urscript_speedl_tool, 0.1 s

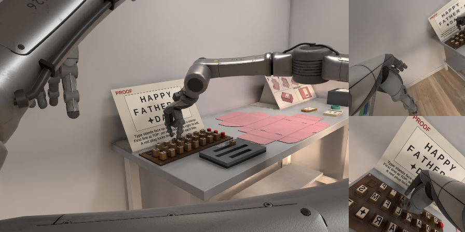R -13 316 950, 0 100 0, -63 0 77, 10, tips 15 32 134, 16 69 135, 7 47 80, -11 43 71. L -184 84 432, 0 100 0, 68 0 -73, 104, tips 9 10 133, 25 -112 135, 6 -113 135, -11 -113 131. Base. Camera 364, -1 25 97, 100 5 0

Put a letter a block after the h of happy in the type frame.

speedl(in_tool([0.004, 0.001, 0.043, -0.02, 0.07, 0.01]), a=5) # right
rq_move(235) # right
set_thumb([0.001, 0.032, 0.000]) # right
set_index([0.002, -0.012, 0.000]) # right
set_middle([0.000, 0.000, 0.000]) # right
set_ring([0.000, 0.000, 0.000]) # right
speedl(in_tool([0.000, 0.000, 0.000, 0.00, 0.00, 0.00]), a=5) # left
rq_move(0) # left
set_thumb([0.000, 0.000, 0.000]) # left
set_index([0.000, 0.000, 0.000]) # left
set_middle([0.000, 0.000, 0.000]) # left
set_ring([0.000, 0.000, 0.000]) # left
set_base([0.000, 0.000, 0.00])
